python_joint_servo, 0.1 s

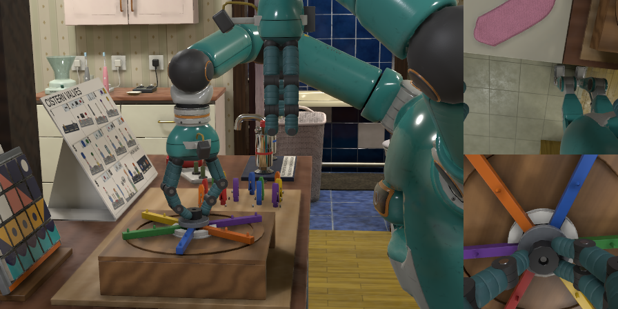R joints 140 40 -95 87 118 -81 49, 488 15 119, 0 -1 -100, 92 39 -1, 18, tips 0 -17 145, 12 17 146, -12 18 146. L joints 169 94 -97 108 -48 116 -35, 345 296 324, 0 0 -100, 0 -100 0, 126, tips 0 75 145, 12 -74 147, -12 -74 147. Torso joints 393. Base. Camera 353 1223 466, 6 -98 -20, -100 -6 -2
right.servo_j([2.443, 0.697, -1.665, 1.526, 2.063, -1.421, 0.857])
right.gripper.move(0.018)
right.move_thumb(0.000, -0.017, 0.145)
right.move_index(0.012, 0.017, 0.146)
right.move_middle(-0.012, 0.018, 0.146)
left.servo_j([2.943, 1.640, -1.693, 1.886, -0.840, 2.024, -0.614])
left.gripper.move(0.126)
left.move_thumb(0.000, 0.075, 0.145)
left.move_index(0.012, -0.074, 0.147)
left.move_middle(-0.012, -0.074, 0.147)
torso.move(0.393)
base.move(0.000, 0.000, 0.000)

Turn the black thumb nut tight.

right.servo_j([2.494, 0.684, -1.742, 1.520, 2.119, -1.371, 1.338])
right.gripper.move(0.003)
right.move_thumb(0.000, -0.008, 0.141)
right.move_index(0.012, 0.011, 0.144)
right.move_middle(-0.012, 0.011, 0.144)
left.servo_j([2.942, 1.640, -1.693, 1.886, -0.840, 2.023, -0.615])
